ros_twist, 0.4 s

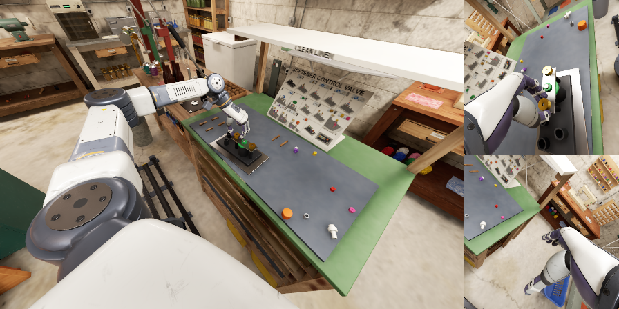R 290 -346 1195, 0 0 -100, 100 0 0, 96, tips 15 -12 123, 21 106 124, 4 106 125, -13 107 122, -28 104 102. L 550 350 962, -1 1 -100, -33 94 1, 23, tips 14 -26 124, 24 -64 125, 6 -64 125, -10 -43 56, -22 -42 51. Base. Head 37 47. Camera 114 48 1401, 54 41 -73, 60 -80 0

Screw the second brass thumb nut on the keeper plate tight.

right_twist: {linear: {x: 0.000, y: 0.000, z: 0.000}, angular: {x: 0.00, y: 0.00, z: 0.00}}
right_gripper: {position: 0.096}
right_thumb: {thumb_x: 0.000, thumb_y: 0.000, thumb_z: 0.000}
right_index: {index_x: 0.000, index_y: 0.000, index_z: 0.000}
right_middle: {middle_x: 0.000, middle_y: 0.000, middle_z: 0.000}
right_ring: {ring_x: 0.000, ring_y: 0.000, ring_z: 0.000}
right_little: {little_x: 0.000, little_y: 0.000, little_z: 0.000}
left_twist: {linear: {x: 0.002, y: 0.001, z: 0.000}, angular: {x: 0.00, y: 0.00, z: 1.56}}
left_gripper: {position: 0.027}
left_thumb: {thumb_x: 0.000, thumb_y: 0.000, thumb_z: 0.000}
left_index: {index_x: 0.000, index_y: -0.002, index_z: 0.000}
left_middle: {middle_x: 0.000, middle_y: -0.004, middle_z: 0.000}
left_ring: {ring_x: 0.000, ring_y: 0.004, ring_z: 0.008}
left_little: {little_x: 0.000, little_y: 0.004, little_z: 0.006}
cmd_vel: {linear: {x: 0.000, y: 0.000}, angular: {z: 0.000}}
head: {pan: 0.00, tilt: 0.00}
